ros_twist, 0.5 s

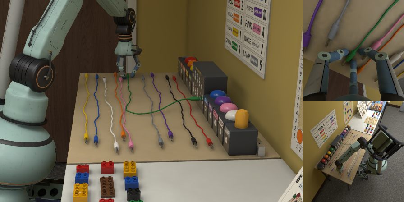R 442 253 755, 3 -2 -100, -97 26 -3, 30, tips 0 -24 146, 20 11 146, -20 11 146. Base. Camera -372 -1710 1292, 41 86 -29, 90 -43 1

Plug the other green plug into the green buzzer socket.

twist: {linear: {x: 0.000, y: 0.000, z: -0.007}, angular: {x: 0.00, y: 0.00, z: 0.00}}
gripper: {position: 0.021}
thumb: {thumb_x: 0.000, thumb_y: 0.011, thumb_z: 0.000}
index: {index_x: -0.010, index_y: -0.006, index_z: 0.000}
middle: {middle_x: 0.008, middle_y: -0.004, middle_z: 0.000}
cmd_vel: {linear: {x: 0.000, y: 0.000}, angular: {z: 0.000}}
